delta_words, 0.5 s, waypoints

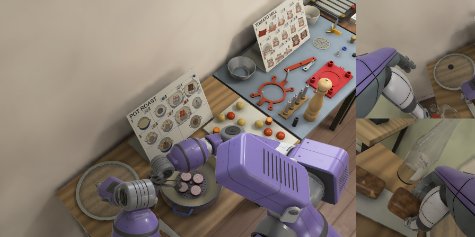R -131 1371 553, 0 100 0, -70 1 -71, 40, tips 15 19 124, 24 74 125, 7 74 125, -10 40 59. L -182 1029 452, 0 100 0, 81 0 -59, 96, tips 15 12 123, 23 -106 124, 6 -106 125, -10 -40 67. Base. Camera 2196, -1 81 58, 100 1 0

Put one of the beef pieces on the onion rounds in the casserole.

R right 11 up 17 away 8 cw 2 close 15t501512498i500493499m500495498r500501498 L right 0t500500500i499500500m500500500r500500500 B500500500
